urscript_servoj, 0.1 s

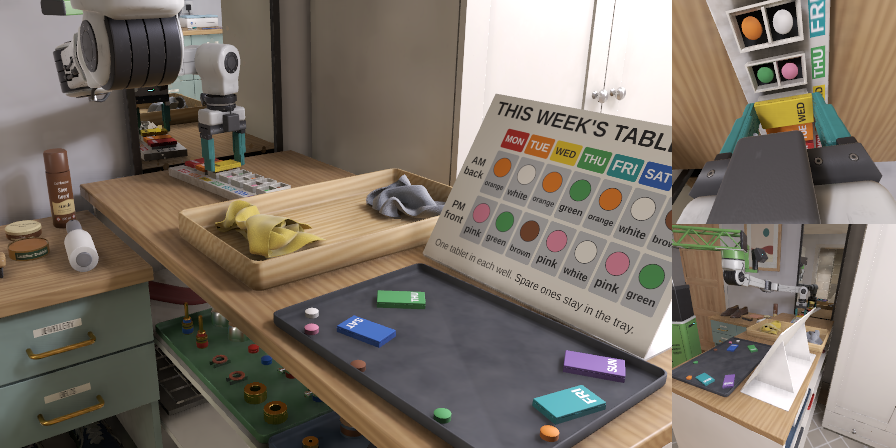R joints -65 78 87 66 -78 -88 106, 840 279 54, 0 0 -100, -95 30 0, 69. Torso joints 445. Base. Camera -364 -707 464, 81 47 -34, 50 -87 0
servoj([-1.1346, 1.3625, 1.5264, 1.1538, -1.3663, -1.5310, 1.8583])
rq_move(68)
set_torso([0.445])
set_base([0.000, 0.000, 0.0000])

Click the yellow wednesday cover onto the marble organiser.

servoj([-1.1290, 1.3620, 1.5306, 1.1533, -1.3599, -1.5305, 1.8520])
rq_move(93)
set_base([0.000, 0.000, -0.0001])
